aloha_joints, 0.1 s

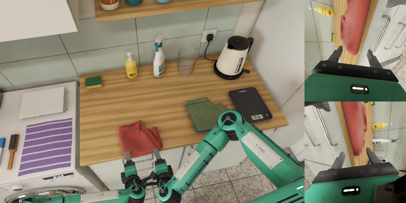R joints 72 -9 -120 108 8 -108 32, 443 137 914, 91 8 -41, 41 2 91, 70. L joints 60 62 -114 139 -21 -83 18, 448 264 912, 87 6 -49, -48 -4 -87, 80. Torso joints 697. Base. Camera 113 196 1871, 56 -8 -83, -17 -99 -2
[1.045, 1.081, -1.986, 2.420, -0.373, -1.456, 0.319, 0.73, 1.262, -0.151, -2.096, 1.891, 0.139, -1.892, 0.560, 0.64, 0.697, 0.000, 0.000, 0.000]

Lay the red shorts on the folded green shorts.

[1.050, 1.063, -2.008, 2.384, -0.423, -1.457, 0.350, 0.73, 1.261, -0.151, -2.097, 1.889, 0.138, -1.891, 0.561, 0.64, 0.698, 0.000, 0.000, 0.000]
